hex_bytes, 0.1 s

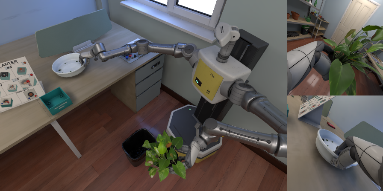R -497 872 1102, -30 95 2, -95 -31 7, 0, tips 17 41 133, 25 55 136, 8 54 134, -11 55 132. L 121 749 274, -90 43 6, 7 0 100, 71, tips 12 -8 134, 25 -99 137, 8 -92 135, -11 -47 60. Base. Camera 1681, 1 75 66, 100 -1 0

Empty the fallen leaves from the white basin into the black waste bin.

84481971078281A7F9FF180080080080080080080080080080080080080380580180080080075B800800800800800800800800800800800800800800800
